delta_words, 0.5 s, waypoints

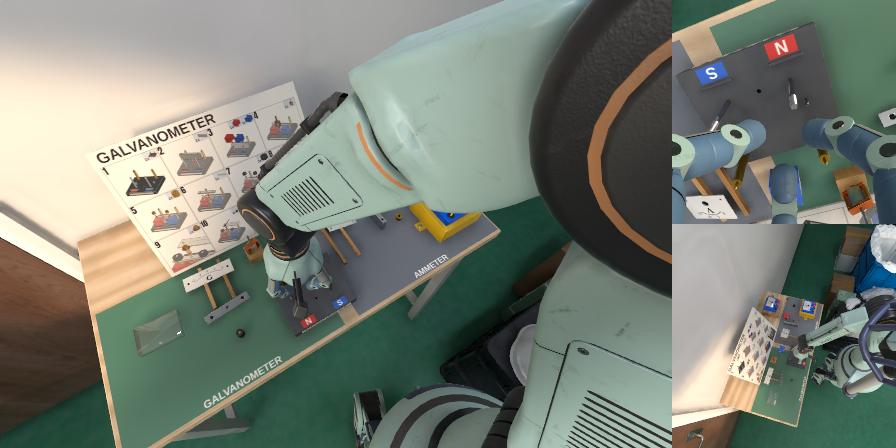R -69 553 221, -1 100 1, -95 -1 31, 28, tips 0 -22 146, 19 11 147, -19 11 147. Base. Camera 678, 0 85 53, 100 0 0

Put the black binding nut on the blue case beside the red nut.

R left 115 down 46 near 61 ccw 44 close 1t500500500i500500500m500500499 B500500500
